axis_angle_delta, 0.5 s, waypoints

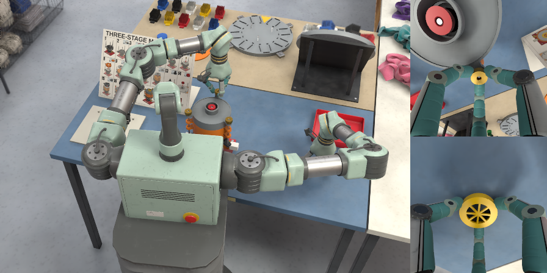R 382 -495 815, 0 0 -100, 18 -98 0, 52, tips 0 -35 145, 29 18 145, -29 18 145. L 518 -91 1042, 0 0 -100, 17 98 0, 19, tips 0 18 145, 14 -9 145, -16 -7 145. Base. Camera -789 -188 2211, 67 8 -74, 11 -99 0

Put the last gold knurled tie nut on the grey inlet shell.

right position: 0.0 0.0 0.0; gripper: 3.8; thumb: 0.1 1.8 -0.5; index: -2.7 -1.6 -1.3; middle: 2.4 -1.1 -1.0
left position: 0.0 0.0 0.0; rotation: 0.00 0.00 -1.00 73.4; gripper: 0.4; thumb: 0.0 -1.7 -0.9; index: -2.3 1.4 -1.6; middle: 2.4 1.3 -1.6
base: 0.0 0.0 0.0
